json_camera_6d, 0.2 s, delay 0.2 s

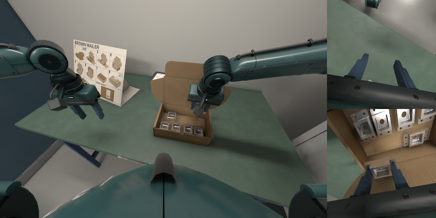R 153 -12 467, 9 39 92, -97 -18 17, 41. L -266 24 405, 0 70 72, -100 0 0, 58. Base. Head 0 46. Camera 447, 0 -70 -72
{"right": {"position": [0.153, -0.012, 0.467], "rotation": [-0.237, 0.904, -0.356, -0.967, -0.185, 0.175], "gripper": 0.041}, "left": {"position": [-0.266, 0.024, 0.405], "rotation": [0.002, 0.717, -0.697, -1.000, 0.002, -0.001], "gripper": 0.058}, "base": [0.000, 0.000, 0.000], "head": [0.001, 0.798]}

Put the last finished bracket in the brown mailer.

{"right": {"position": [0.151, 0.036, 0.528], "rotation": [-0.196, 0.910, -0.365, -0.978, -0.153, 0.144], "gripper": 0.032}, "left": {"position": [-0.266, 0.024, 0.405], "rotation": [0.002, 0.717, -0.697, -1.000, 0.002, -0.001], "gripper": 0.058}, "base": [0.000, 0.000, 0.000], "head": [0.001, 0.798]}
